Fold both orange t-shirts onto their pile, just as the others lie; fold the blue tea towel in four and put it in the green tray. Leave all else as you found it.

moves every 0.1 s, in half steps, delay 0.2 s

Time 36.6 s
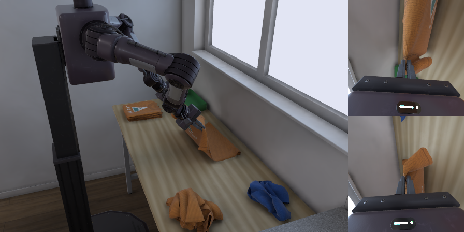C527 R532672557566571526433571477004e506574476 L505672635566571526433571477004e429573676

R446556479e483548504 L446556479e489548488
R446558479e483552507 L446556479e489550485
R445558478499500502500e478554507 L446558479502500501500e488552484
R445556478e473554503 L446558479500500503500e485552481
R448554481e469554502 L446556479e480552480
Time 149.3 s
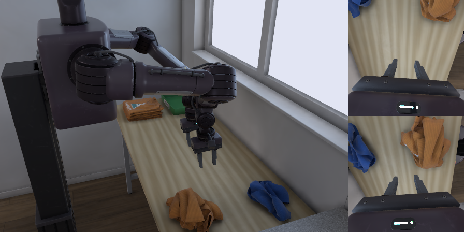C527 R534678499508600502403509477044e529567436 L525678538509600502403509477047e467570575

hold
R497498476499498502500 L485500484499498502500
R496500456500496503500 L470504471500496503497
R494504434499494504500 L456508453499494504500
R493506417499492507500 L448512438498490506500
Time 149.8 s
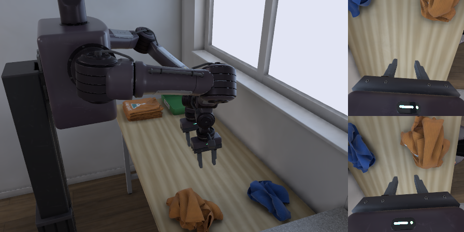C527 R534678497508600501403508476044e529566434 L523678537508600502403509476047e467570575

R492508413499490507500 L446516434498490509500
R489512413499490507500e502492440 L448518432498490509500
R488514420498492506500e498500442 L451520435499492507500
R487516424499494504500e493514435 L453522435499494504500
R486522429e490516438 L456526435
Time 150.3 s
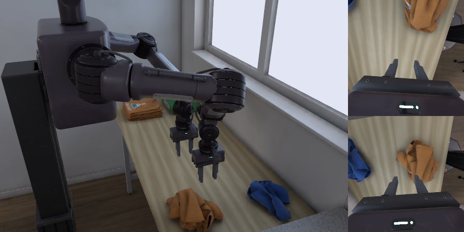C527 R532680474502600501405502468044e530565413 L509682520502600500405502467044e469577570

R484530430499498502500e490512448 L457530433
R483538434e487520457 L462534432
R482542439e481532452 L467536434
R486536453e483528461 L474530445
R489526467 L481522462
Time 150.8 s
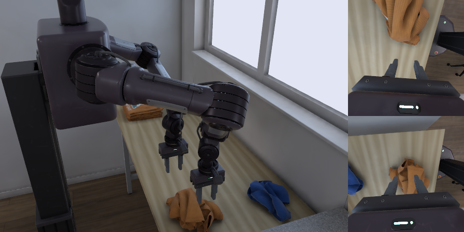C527 R529687456500600500406500465044e528568400 L499690503500600500406500466044e472584563

R493514483 L489512482
L496504499
L497500503
hold
hold
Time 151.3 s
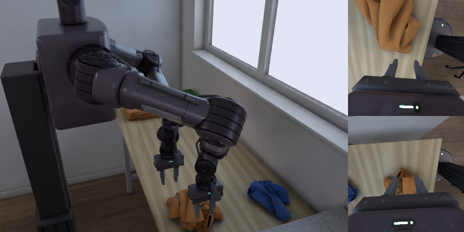C527 R527694448500600500406500465044e525572394 L495695494500600500406500466044e474589556

hold
R499510502500500500503 L500510506500502500497
R499524504501500498509 L505522512500506500490
R500536506 L511534518500512500500e504502490
R500542503500502500513 L515540519500516500491
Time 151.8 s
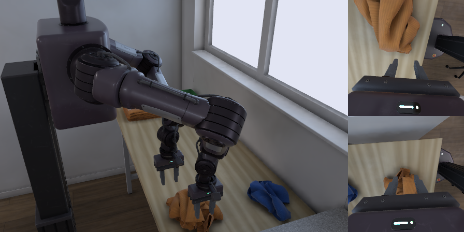C527 R527695448500600500406500465044e525573395 L496696494500600500406500466044e474590556

R500544503 L512542513500514500500
R500542503 L505540507500510500500
R497538503e491538513 L502536504500506500500
R497536503e489536509 L499534502
R499534502 L500532500
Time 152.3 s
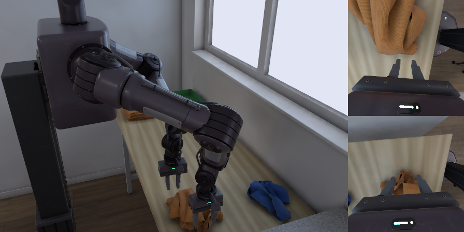C527 R528707449500600500406500466058e524582400 L499708498500600500402500478030e474593551

R499530502 L501530496
R497524500 L501522496
R499516502 L500514497
R497506500 L498506499
hold
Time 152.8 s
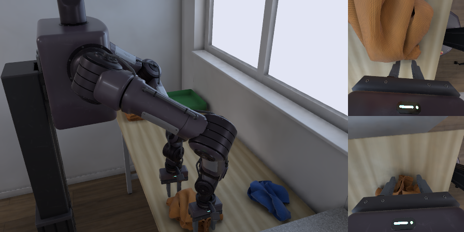C527 R528715450500600501406500466058e522587402 L500715497499600500402499478030e473597547

R497498500
hold
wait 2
R499498502 L497500503
R497498503
L497498503
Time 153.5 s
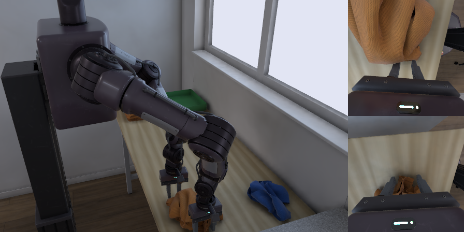C527 R528717450500600501406500466058e522588403 L500716497500600500402500478030e473598547

hold
hold
hold
R499502502 L497504500
R496510505 L498510496
R495512506
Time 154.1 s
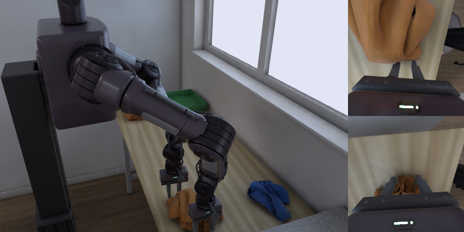C527 R528717450500600501406500466058e522588403 L500717497500600500402500478030e473598547

R496508505
R499506502 L499500502
R499504502
R497504500 L497502500
R497504500
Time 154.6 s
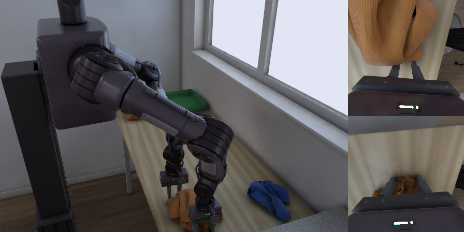C527 R527720451500600501406500466058e522590405 L500718497500600500402500478030e473599546

R497502500498500499490 L497500500500500500494
R499502502498500499490 L499502502
hold
hold
R500502500501500498497 L497500500
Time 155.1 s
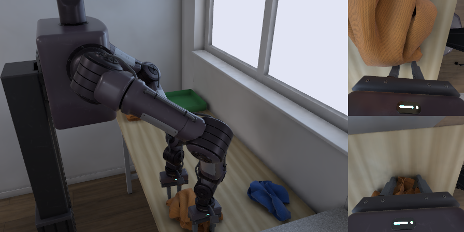C527 R527720451500600500406500466053e521591405 L500719497499600500402500478030e472599545

L497502500
R498504499500500500490 L499502502498500499494
L499502502
R499500502 L499498502500500500500
hold
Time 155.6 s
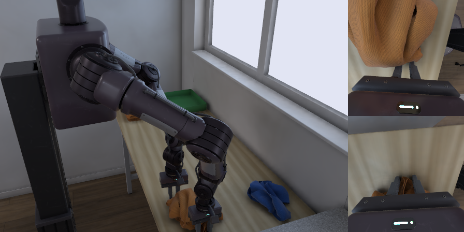C527 R527720451500600500406500466034e521591405 L500719497500600500402500478018e472599545

hold
L497500500
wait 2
R499496502
R499494502500500500490 L497502500500500500494
R499494502500500500490
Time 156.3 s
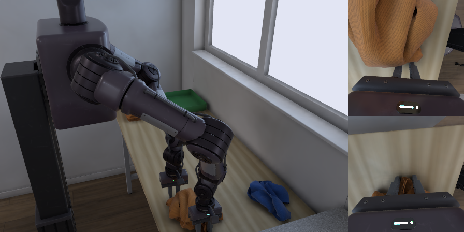C527 R527720451500600500406500466035e521590405 L500719497500600500402500478018e472599545

R497496500500500500490
R497498500
R499498502500500500497 L497502500
hold
hold
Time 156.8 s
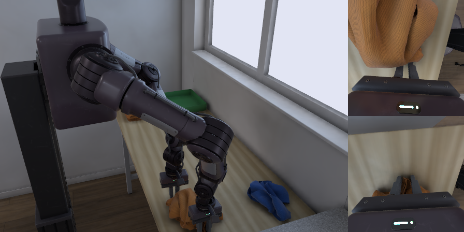C527 R528719451500600500406500466022e522590405 L500719497500600500402500478013e472599545

R497500500500500500490 L497502503500500500496
hold
L497502503500500500497
hold
L497502500500500500505
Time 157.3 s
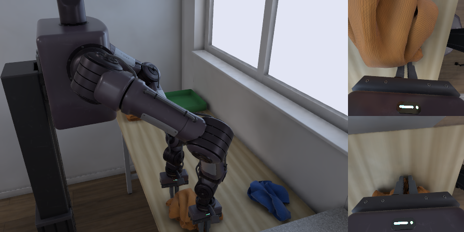C527 R527720451499600500406500466012e522590405 L500719497500600500402500478003e472599545

hold
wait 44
R499498502500500500494 L497502503500500500495
R499498502500500500494
R499498502500500500494
hold
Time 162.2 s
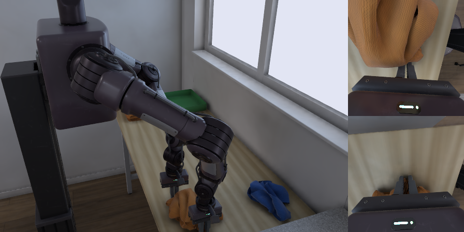C527 R528719451499600500406500466012e522590405 L500719496499600500402499478005e472599545

hold
R497498500
hold
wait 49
R499492502500500497500 L497494503503500497500
R499482502501500496500 L502486504
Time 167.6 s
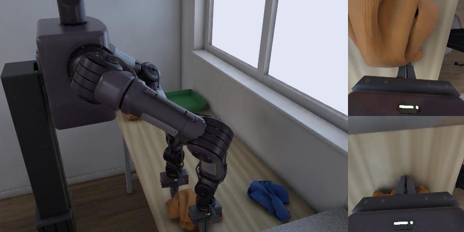C527 R528719451499600501406499466005e522590405 L500719497499600500402499478002e472599545

R502470501502500494500 L506474508502498494500
R504464501501500493500 L508464512501496493500
R506458502501498493500 L508458515501498493500
R507454504501498493500 L513454519504498493500
R512452505504500490500 L513452522504496490500
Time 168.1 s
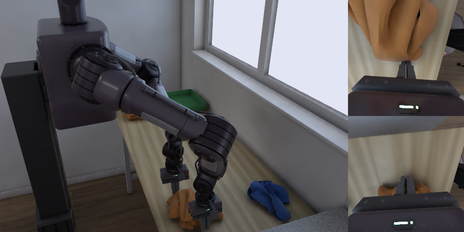C527 R529713451504600502406504466005e522587401 L502713498504600501403504477002e473597549

R514450505505500488500e504470477 L516450525503496487500e503468532
R517446505505500486500e504468477 L519446533505496486500e502462534
R520442507505500483500e501468474 L521442540506494484500
R525440508506500484500e499472477 L521440545505494483500
R526438510506500484500e499470477 L521438548505496483500
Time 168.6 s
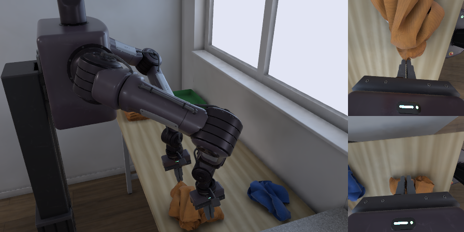C527 R533699452515599505407516466005e523579394 L507699506515599506405516474002e473588558

R526436510506500484500 L520436550506496484500
R526434510506500484500 L517436550505496486500
R526434507505500486500 L515436550505496486500
R522434506505500486500 L513434552505498486500
R520434507505500486500 L511432555505498486500e473454540
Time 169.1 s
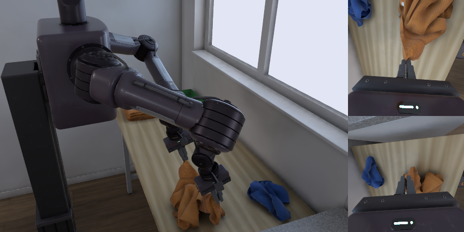C527 R541682454530595511411532467005e522570386 L513682519529595511410531471002e469577570

R522432509505500486500e495472485 L509432556505498486500e469452542
R522430509505500486500e495472485 L508432558505498486500e460456542
R520430507505500486500e492476482 L508430558505498486500e456458541
R520430507505500486500e492476485 L506428556505498486500e453458538
R520428504505500486500 L505428558505498486500
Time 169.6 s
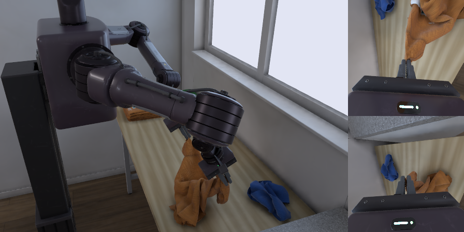C527 R547663456542589515416545469005e520563379 L516664534542590516415545471002e460565583

R519426506505500486500 L505428555505498486500
R519426506505500486500 L505426552505500486500
R519426506505500486500 L505426549505500486500
R517424505505500486500 L504424546506498484500e443472519
R517422505506500484500 L504422544506498484500e446474516
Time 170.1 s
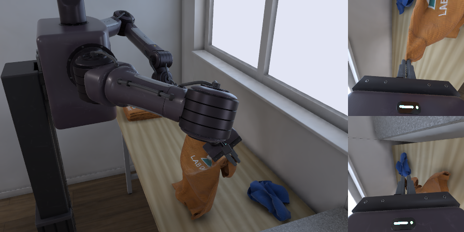C527 R553643458554582520423557471005e516557374 L518644549553582520423557472002e444555593

R517422505506500484500 L503422542506500484500e439482515
R516422503505500486500 L503420540506500484500e437488511
R516420503505500486500 L503418540506500484500e440490508
R516418503506500484500 L503418540505500486500e442492505
R516420503506500484500 L501420538505500486500e448496505
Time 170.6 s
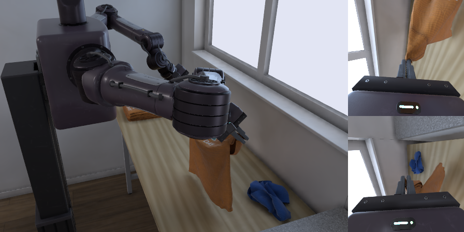C527 R559620459565572524433570475005e512552368 L520620562566571524433570476002e422548598

R511434502505502488500 L499434528505500488500
R506452502502500491500 L500452518504500490500
R503474500501500496500 L499476510
L500492503
hold
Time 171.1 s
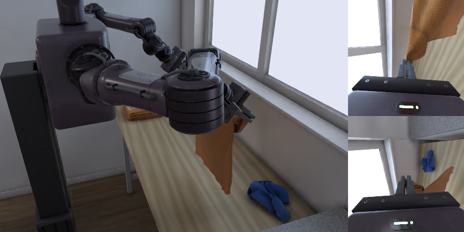C527 R562605460572564526440577477005e510549367 L520605569572564526440577478002e412548598

hold
hold
hold
R496498499 L494498498
R496498499 L495498496
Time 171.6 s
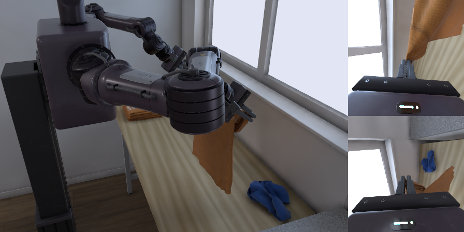C527 R562605460572564526440577478005e510549367 L521605569572564526440577478002e411548598

R497498497
hold
hold
hold
hold
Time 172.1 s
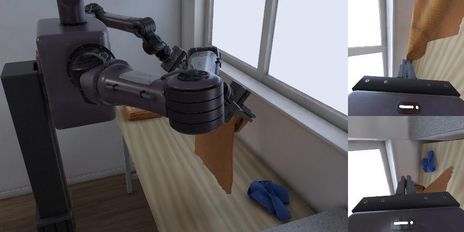C527 R562605460572564526440577478005e510549367 L520605569572564527440577478002e412548598

hold
hold
hold
hold
hold
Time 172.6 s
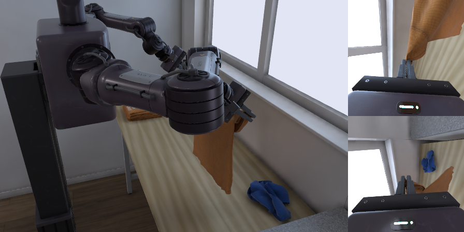C527 R562605460572564526440577478005e510549367 L520605569572564526440577478002e412548598

hold
hold
hold
hold
hold
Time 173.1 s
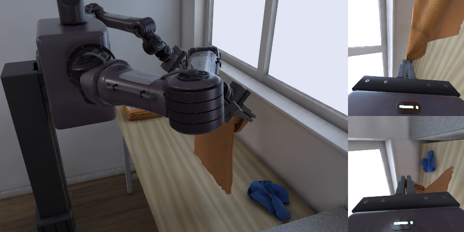C527 R562605460572564526440577478005e510549367 L520605569572564526440577478002e412548598

B500502500
B502509500
B504518500
B505526500
B506534500
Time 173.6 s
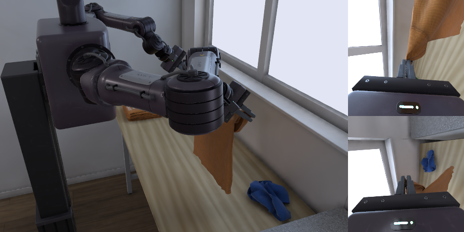C527 R562605462572564527440577478005e509549371 L520604571572564527440577479002e411548602

B508542499
B509548499
B510552500
B511555500
B512558499
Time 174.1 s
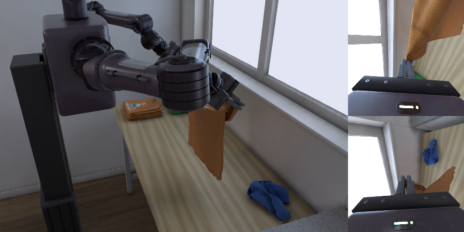C527 R557605487572564526440577478005e504549394 L515605596572564526440577478002e406548625

B512560499
B511560499
B511559499
B511556500
B510552500
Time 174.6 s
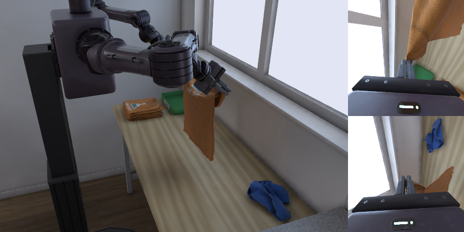C527 R552605516572564526440577478005e499549420 L510605625572564526440577478002e402548652

B509547500
B508541499
B507534499
R498500493 B505527500
B503519500
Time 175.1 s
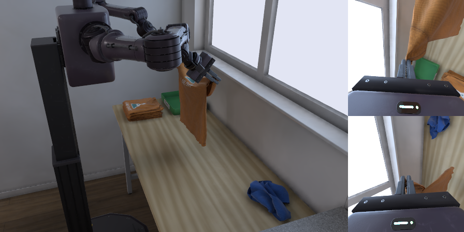C527 R546605543572564526440577478005e494549447 L505605652572564526440577478002e397548679

B502509500
hold
hold
hold
hold
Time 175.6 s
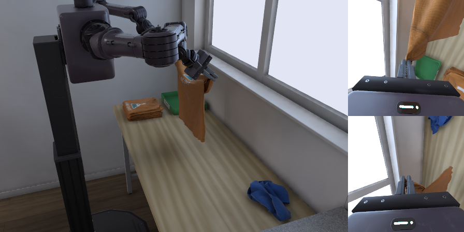C527 R545605549572564526440577478005e492549456 L504605658572564526440577478002e396548688

hold
hold
hold
hold
hold
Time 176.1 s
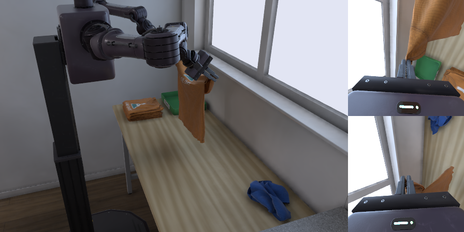C527 R545605549572564526440577478005e493549456 L504605658572564526440577478002e396548688

hold
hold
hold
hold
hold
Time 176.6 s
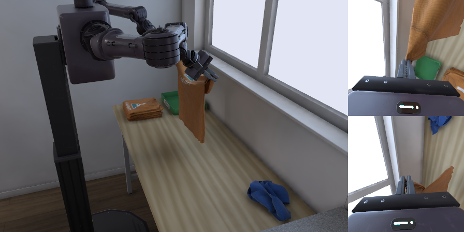C527 R545605549572564526440577478005e493549456 L504605658572564526440577478002e396548688

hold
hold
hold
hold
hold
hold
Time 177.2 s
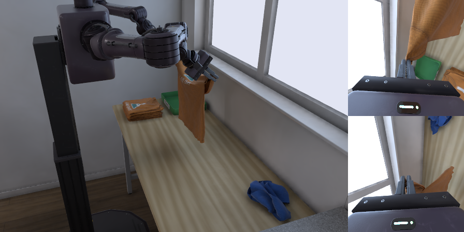C527 R545605549572564526440577478005e492549456 L504605658572564526440577478002e396548688

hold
R510500501 L507500504
R526502501 L519502509
R540504503499498502500 L532502515499498502500
R551506505500498503500 L541504520
R556506506500498503500 L544506520500498503500
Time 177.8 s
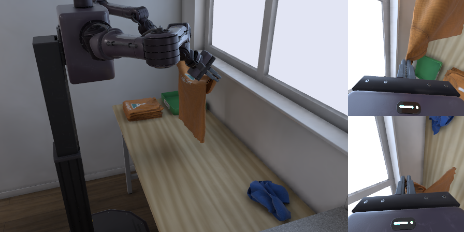C527 R551606549572565526439576477005e493549457 L509605660572564526440576478002e399548688

R553508507 L544508520500498503500
R552506508499498502500 L544506520499498502500
R550508510500498503500 L542508521499498502500
R550508512500498503500e520494526 L544508523499498502500e542492492
R550510512 L545508521e543488490
